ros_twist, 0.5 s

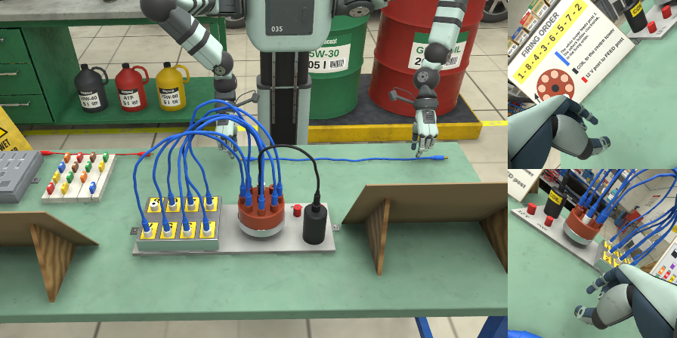R 420 -172 74, 10 17 -98, 97 -22 6, 14, tips 12 21 104, 13 58 105, 5 36 62, -8 34 56. L 443 350 87, 3 -8 -100, -100 -5 -3, 14, tips 13 -21 104, 13 -58 105, 5 -36 62, -8 -34 55. Base. Camera 1477 -88 856, -78 -2 -63, -1 100 -2

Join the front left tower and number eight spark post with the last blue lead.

right_twist: {linear: {x: -0.083, y: 0.051, z: -0.017}, angular: {x: -0.60, y: 0.16, z: 0.30}}
right_gripper: {position: 0.014}
right_thumb: {thumb_x: 0.000, thumb_y: 0.000, thumb_z: 0.000}
right_index: {index_x: 0.000, index_y: 0.000, index_z: 0.000}
right_middle: {middle_x: 0.000, middle_y: 0.000, middle_z: 0.000}
right_ring: {ring_x: 0.000, ring_y: 0.000, ring_z: 0.000}
left_twist: {linear: {x: -0.104, y: 0.185, z: -0.040}, angular: {x: 0.46, y: 0.05, z: -0.10}}
left_gripper: {position: 0.013}
left_thumb: {thumb_x: 0.000, thumb_y: 0.000, thumb_z: 0.000}
left_index: {index_x: 0.000, index_y: 0.000, index_z: 0.000}
left_middle: {middle_x: 0.000, middle_y: 0.000, middle_z: 0.000}
left_ring: {ring_x: 0.000, ring_y: 0.000, ring_z: 0.000}
cmd_vel: {linear: {x: 0.000, y: 0.000}, angular: {z: 0.000}}
